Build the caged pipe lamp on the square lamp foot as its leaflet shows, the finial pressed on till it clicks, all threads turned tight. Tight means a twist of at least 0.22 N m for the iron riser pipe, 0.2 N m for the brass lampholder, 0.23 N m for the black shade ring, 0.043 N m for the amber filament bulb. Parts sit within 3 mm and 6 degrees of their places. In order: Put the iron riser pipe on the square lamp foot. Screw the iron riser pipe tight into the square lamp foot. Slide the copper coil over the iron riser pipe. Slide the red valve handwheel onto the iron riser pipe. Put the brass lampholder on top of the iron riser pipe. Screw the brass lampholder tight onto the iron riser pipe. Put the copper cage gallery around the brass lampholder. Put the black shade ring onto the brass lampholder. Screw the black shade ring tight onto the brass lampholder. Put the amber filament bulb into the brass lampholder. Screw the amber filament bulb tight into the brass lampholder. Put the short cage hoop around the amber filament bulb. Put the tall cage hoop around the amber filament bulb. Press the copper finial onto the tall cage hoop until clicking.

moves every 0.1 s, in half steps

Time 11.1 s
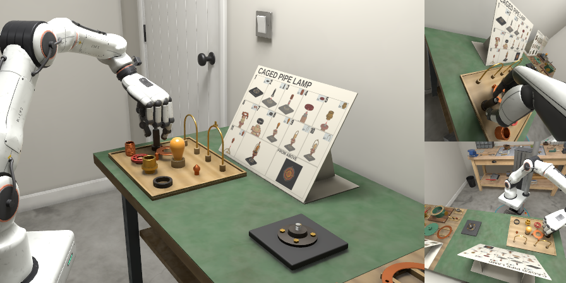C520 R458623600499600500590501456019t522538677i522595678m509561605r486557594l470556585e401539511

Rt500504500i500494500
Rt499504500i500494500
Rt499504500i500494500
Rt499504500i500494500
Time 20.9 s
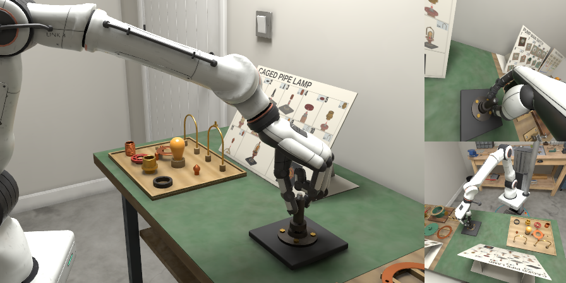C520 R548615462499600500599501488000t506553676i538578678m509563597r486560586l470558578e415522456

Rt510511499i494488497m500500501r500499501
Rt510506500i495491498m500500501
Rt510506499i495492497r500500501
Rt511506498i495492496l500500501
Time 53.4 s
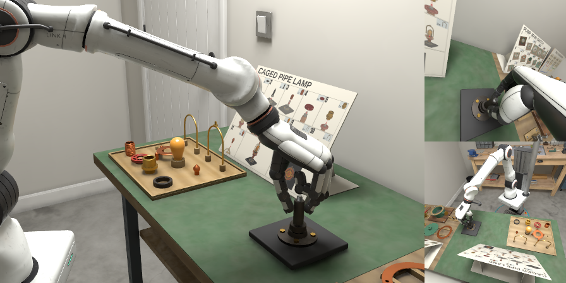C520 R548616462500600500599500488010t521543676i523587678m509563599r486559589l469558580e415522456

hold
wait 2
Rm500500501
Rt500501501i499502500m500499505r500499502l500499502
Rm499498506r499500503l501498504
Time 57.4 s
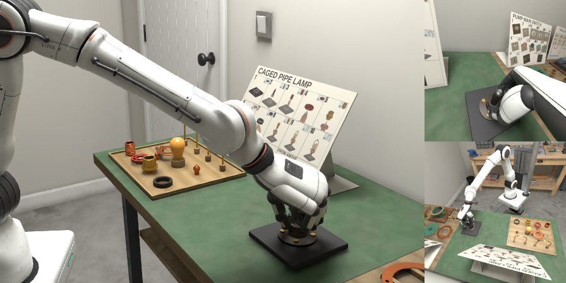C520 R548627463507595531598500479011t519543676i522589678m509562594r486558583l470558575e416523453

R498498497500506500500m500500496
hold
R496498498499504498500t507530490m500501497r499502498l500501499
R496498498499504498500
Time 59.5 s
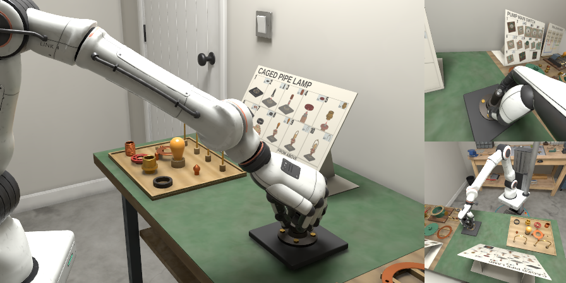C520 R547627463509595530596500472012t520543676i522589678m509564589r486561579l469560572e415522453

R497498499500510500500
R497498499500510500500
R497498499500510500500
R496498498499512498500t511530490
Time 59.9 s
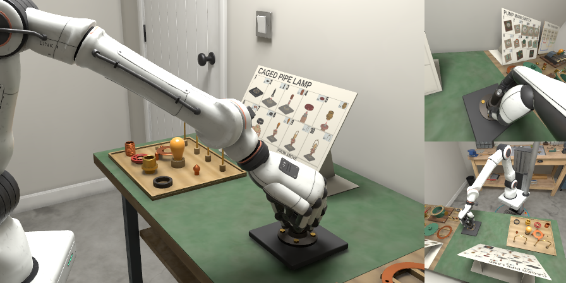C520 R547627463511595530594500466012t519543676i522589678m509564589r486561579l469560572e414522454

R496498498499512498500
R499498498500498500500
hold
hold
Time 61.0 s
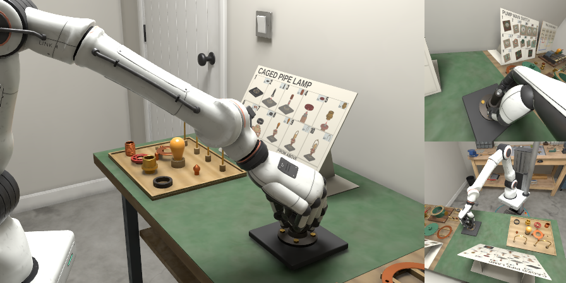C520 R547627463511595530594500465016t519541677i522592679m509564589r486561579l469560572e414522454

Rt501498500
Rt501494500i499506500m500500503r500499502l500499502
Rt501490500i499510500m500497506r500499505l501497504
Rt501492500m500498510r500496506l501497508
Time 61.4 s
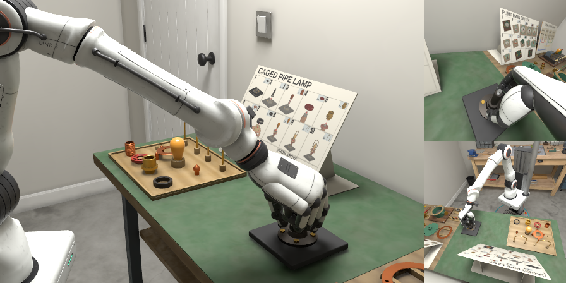C520 R548627463511595530594500465027t520533677i521600679m509562593r486559583l469557575e414522454

Ri500505499m500499505r500498508l501499505
Rt501499500m500497506r500499505l500499503
Rm500498505r500500503l500500502
Rm500500507r500500503l500500502
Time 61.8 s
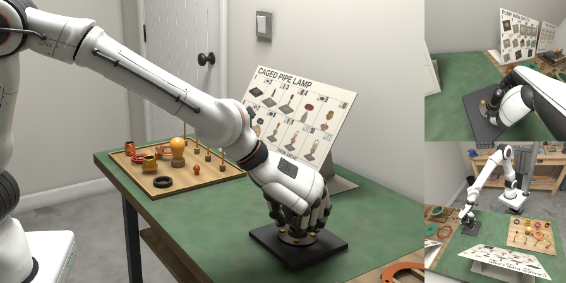C520 R547627463511595530594500465029t521530677i521602678m509560601r486557589l469556580e414522454

Rr500500503l501500502
Rr500500503l501500502
Ri500499500r500500503l501500502
Rl500500502
R498492501l500499502
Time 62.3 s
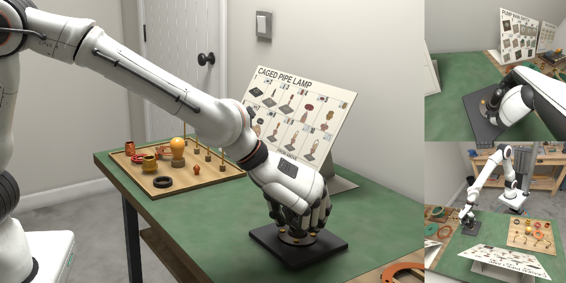C520 R547627463511595530594500465030t521530677i521602678m509561605r486557594l469556584e414522454

R497470499
R497444499
R499418498l501500500
R498402501t500504500i500498500
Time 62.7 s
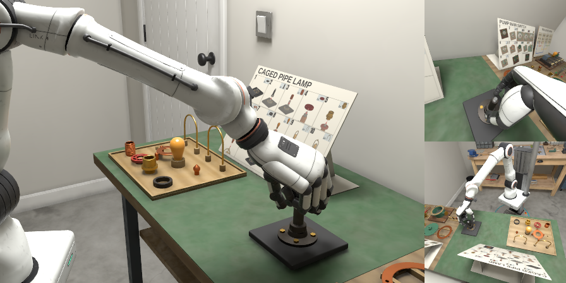C520 R547613463512595530593500464030t521531677i521602678m509561605r486557594l470555585e410521454

R493394505i500497500
R488392511t501512498i501489498m500501497r500500497l500500497
R478396525501498502500t500501500i500500501m499501501r499500500l500500501
R467406540t501507499i501494499m500500499r500500499l500500499
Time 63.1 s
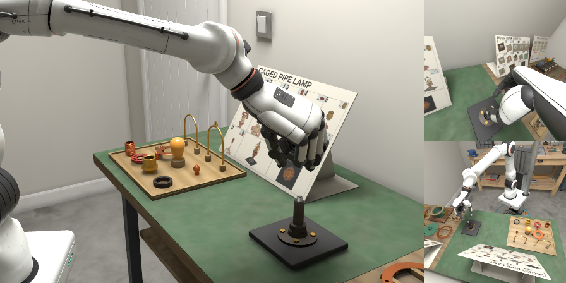C520 R544591467512595530594500465020t522538676i522598678m509562604r486557593l470555584e402519455

R455426555t499495501i499503501m500500502r500500502l500500502
R444442567503498501500
R438464576r500500501
R435478581503496501500t500498500
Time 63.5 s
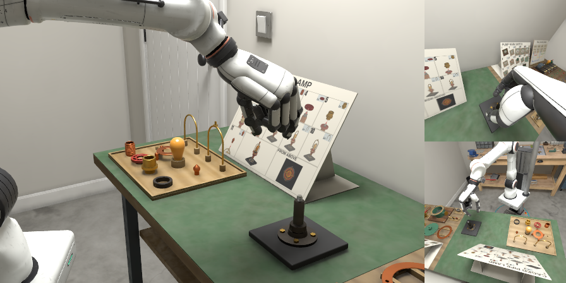C520 R533580482512594531594500465024t521535677i521599678m509562605r486557594l469555585e391518455

R431492584l501500500
R430502585
R432508581504498502500
R432514581504496502500
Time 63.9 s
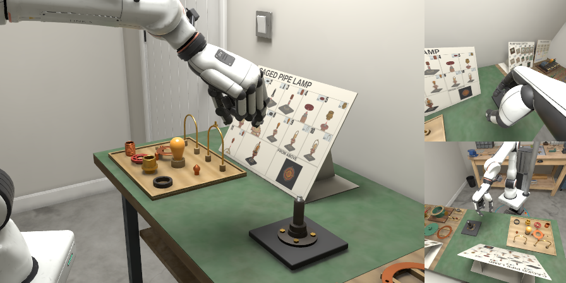C520 R518580500512594533594500466024t521534676i521599678m509562605r486557594l470556585e380518452

R433518580504496502500
R432520581
R432522578506496501500
R432524578
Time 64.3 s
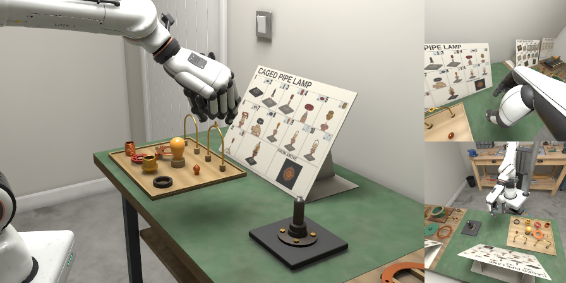C520 R503585518512593535595500468024t521534676i521599678m509562605r486557594l470556585e375519448

R432526578506496501500
R432526578506496501500
R431528576506496501500
R432528574507496500500
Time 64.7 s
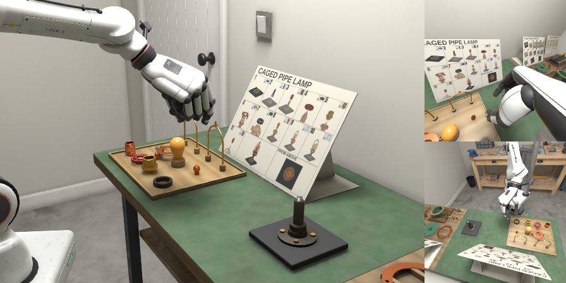C520 R489591536513592538595500469024t521534676i521599678m509562605r486557594l470556585e376520443

R431528572507496500500
R428528571508494502500
R428530571510494500500
R425530571510494500500
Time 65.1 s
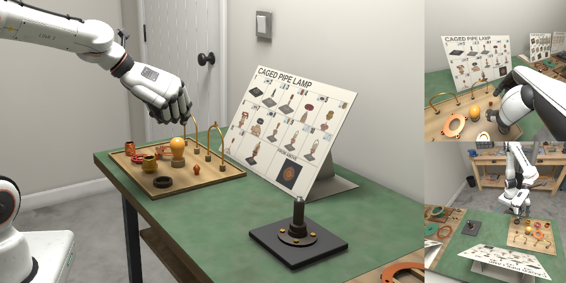C520 R473597552513589543596500472024t521534676i521599678m509562605r486557594l470556585e379519442

R424532569510494500500
R426530565512494499500
R424534567512492499500
R425532564512492499500
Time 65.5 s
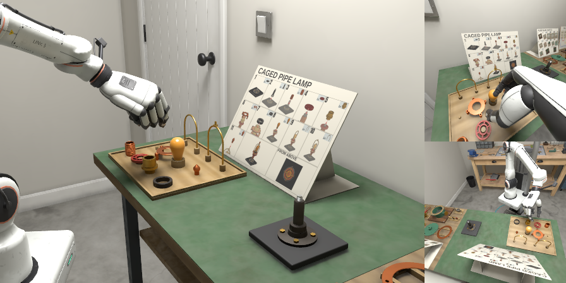C520 R457603568513586550597500475025t521534676i521599678m509562605r486557594l470556585e384519445

R425534564512494499500
R425536561512494499500
R427542560512492499500
R437544550512494499500
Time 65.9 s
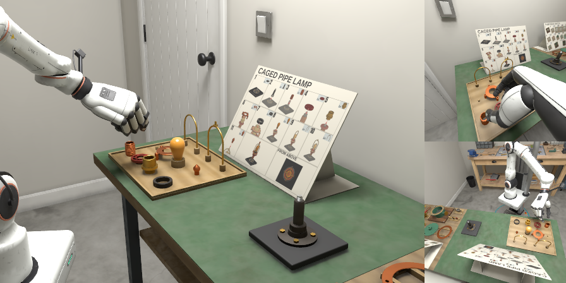C520 R441612582513581557598499479025t521534676i521599678m509562605r486557594l470556585e387518453

R464542529507496500500
R485538510
R497524499
R501508497501498502500
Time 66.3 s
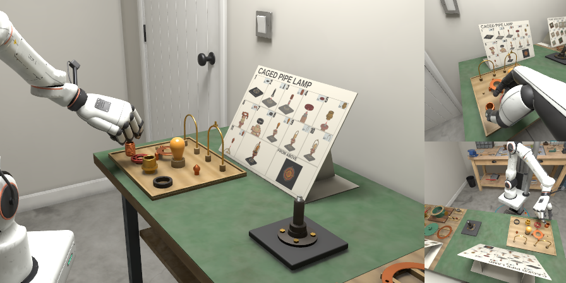C520 R437618584512580559598500480025t521534676i521599678m509562605r486557594l470556585e388518460

R502502499
hold
hold
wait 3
R502500496
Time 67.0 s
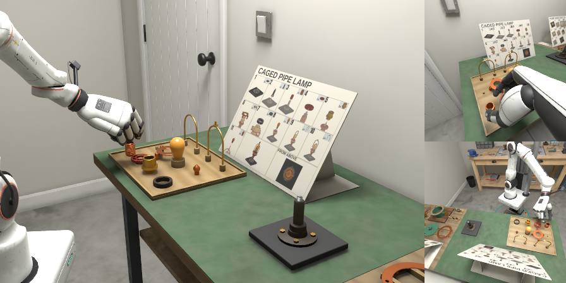C520 R437619585512580559598500480025t521534676i521599678m509562605r486557594l470556585e388518460

hold
hold
R500498500
R501506504
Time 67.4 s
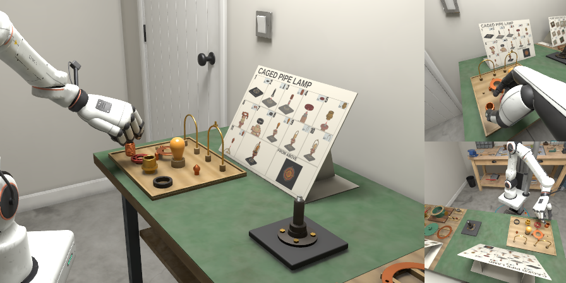C520 R438619585512580559598500480025t521534676i521599678m509562605r486557594l470556585e388518460

R501516512
R501526512
R502530506
R501528502
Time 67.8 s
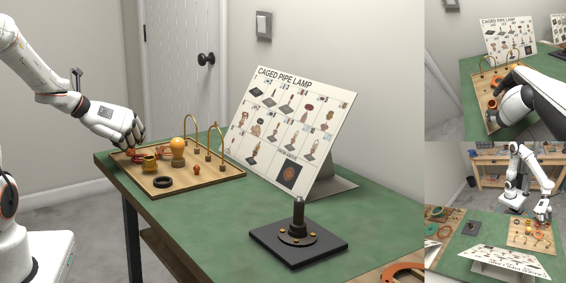C520 R438624587512580559598500480025t521534676i521599678m509562605r486557594l470556585e388519465

R500520500
R500514500
R502512499
R502506499
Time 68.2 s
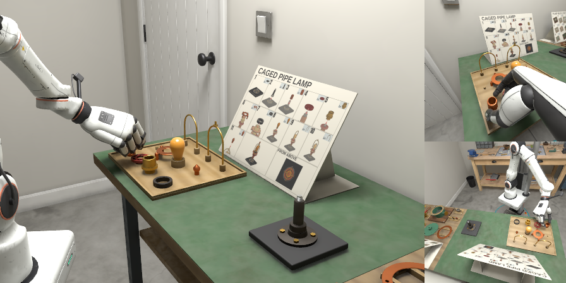C520 R438628587512580559598500480025t521534676i521599678m509562605r486557594l470556585e388519468

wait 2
Rt500502500i500497500
Rt500505500i500495500
Ri500494500
Rt500504500i500494500
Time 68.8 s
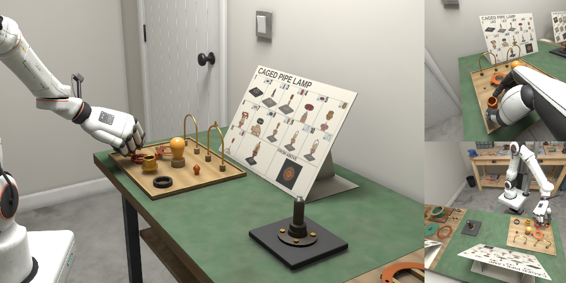C520 R438628587512580559598500480019t521538676i522595678m509562605r486557594l470556585e388519468

Rt500503500i500494500
Rt500503500i500494500
Rt500504500i500497500
Rt500501500i500496499
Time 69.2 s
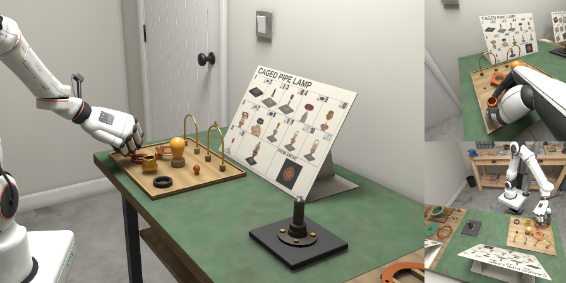C520 R438628587512580559598500480014t521541677i522590679m509562605r486557594l470556585e388519468

Rt500507498i501491497m500500498r500500497l500500498
Rt501512497i502486496m500499495r500500496l501500496
Rt501515496i502485496r500500496
Rt501515496i502485496m500500495r500500496l501501496
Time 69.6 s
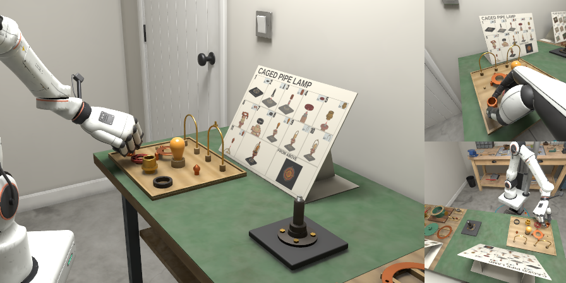C520 R438628587512580559598500480012t521541676i522588678m509561600r486557590l470556581e388519468

Rm500500495r500500496l501501496
Rr500500496
Rm500500496r500501496l500501497
Rm500500496r500501496l500501497
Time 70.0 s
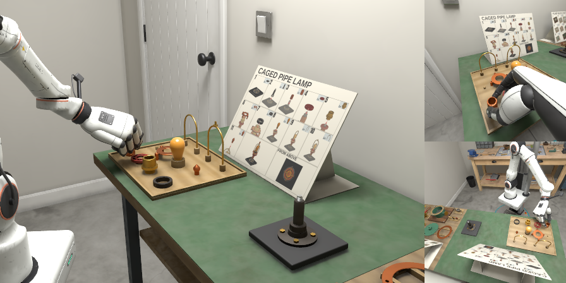C520 R438628587512580559598500480012t521541676i522588678m510562595r486557585l470557577e388519468

R501486497
R501472497m500500496r499501496l500501497
R502454496500502500500
R508444490m500501497r499502498l500501498
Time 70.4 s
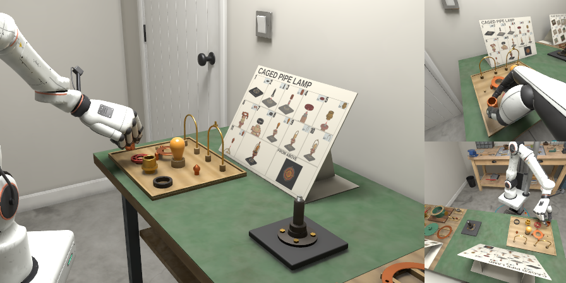C520 R438622587512580559598500480012t521541676i522588678m510562591r486558581l469558573e388519465

R526440470498506501500
R548440450497512499500t502515496m499502499r500502499l500501499
R559450438496516501500
R566458430496518501500r500502499
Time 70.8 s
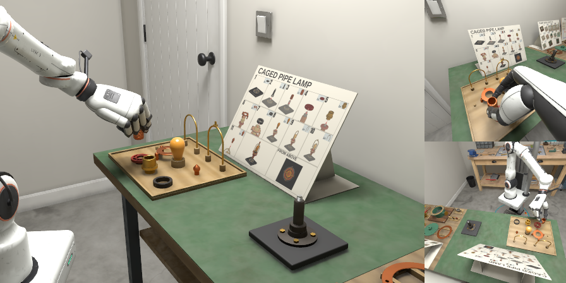C520 R449610576517581556596500471013t521542676i522588678m509564589r486560580l469560572e387518454

R568466429497518499500
R571470427497518499500
R570474425496518501500
R572476424496520501500
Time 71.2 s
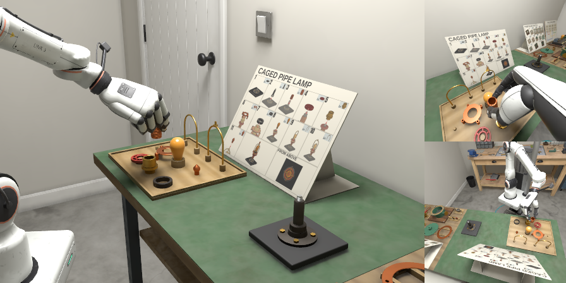C520 R464604560522583552591501459013t521542676i522588678m509564589r486561580l469560572e384519445

R569478424497520499500
R570480422497520499500
R567482425497518499500
R572482424496518498500
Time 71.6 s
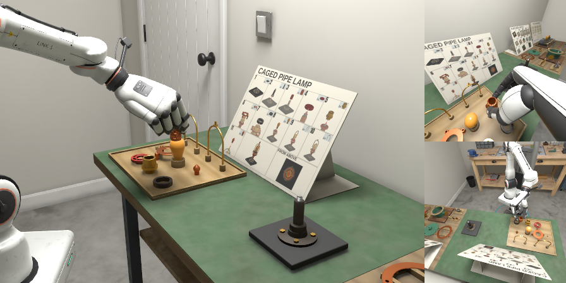C520 R480600543528584547585501448013t521542676i522588678m509564589r486561580l469560572e380519442

R570482422497520499500
R568482422497520499500
R569482421497518499500
R569482421498518497500
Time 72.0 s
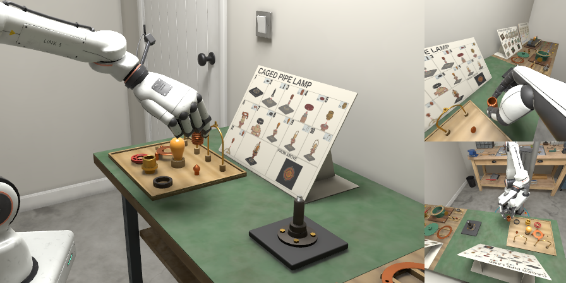C520 R495596526533584543578501438013t521542676i522588678m509564589r486561580l469560572e376520442

R567484420498518497500
R565486419501516497500
R567484420501516497500
R567484418499516496500
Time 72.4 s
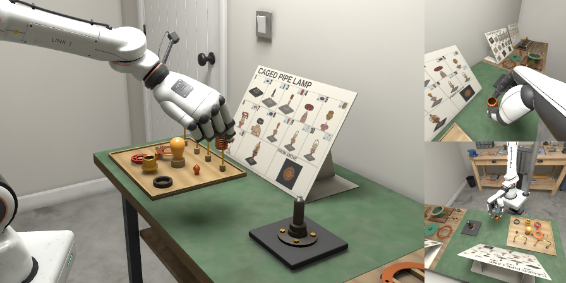C520 R510593508538584539571501429013t521542676i522588678m509564589r486561580l469560572e375519446

R564486417499516496500
R563486418499516496500
R566486416501516497500
R565488419502516496500
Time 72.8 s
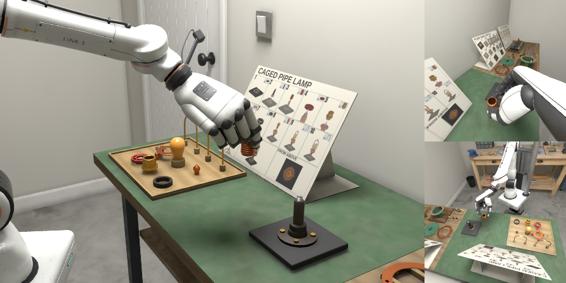C520 R522591493542583536564501423013t521542676i522588678m509564589r486561580l469560572e378519450

R564490417501514494500
R562492416501514494500
R563496415501516494500
R563502418501516494500
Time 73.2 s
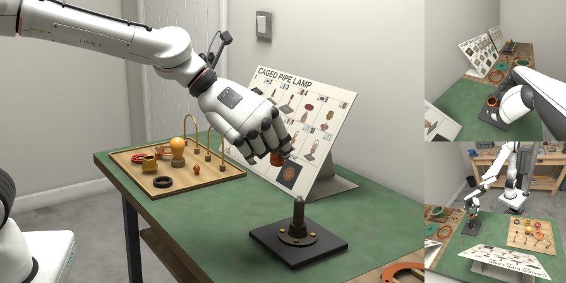C520 R538589472548581533555501417013t521542676i522588678m509564589r486561580l469560572e385518454

R557514427499514496500
R547526438499512496500
R527534462
R508532487
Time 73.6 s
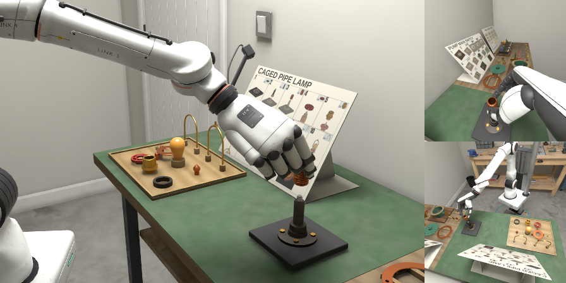C520 R546595461551580531551501414013t521542676i522588678m509564589r486561580l469560572e394518456

R499520498
R498510501
hold
Rt503514496
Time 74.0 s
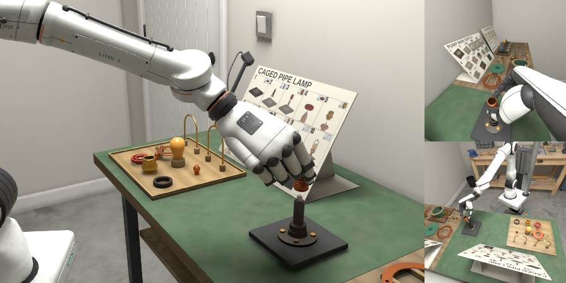C520 R546598461552580530550500413013t521542676i522588678m509564589r486561580l469560572e395518456

R499498498
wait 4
R497498499
hold
R496498501
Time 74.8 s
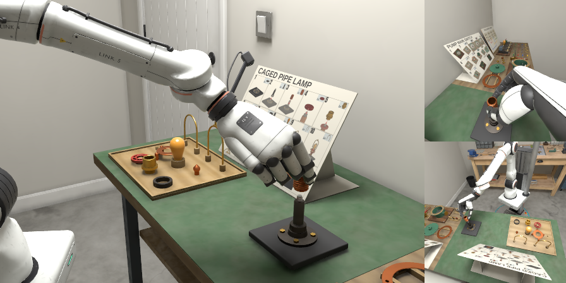C520 R546598461552580530550500413013t522542676i522588678m509564589r486561580l469560572e395518456

hold
hold
hold
R499500498
R498504501
